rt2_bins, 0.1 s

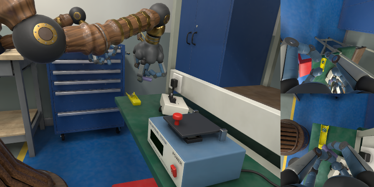R 659 22 135, -4 42 -90, 80 -52 -28, 0, tips 0 25 144, 14 0 177, 0 33 129, -19 1 179. L 542 286 161, 54 5 -84, 47 81 35, 15, tips 0 0 179, 34 0 132, 0 -34 132, -34 0 132. Camera 391 -762 325, 30 90 -31, 95 -30 4

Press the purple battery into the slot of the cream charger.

0 132 121 129 120 121 149 255 128 128 128 128 128 128 128 128 128 128 128 128 128 128 128 128 128 128 236 128 128 128 128 128 128 128 128 128 128 128 128
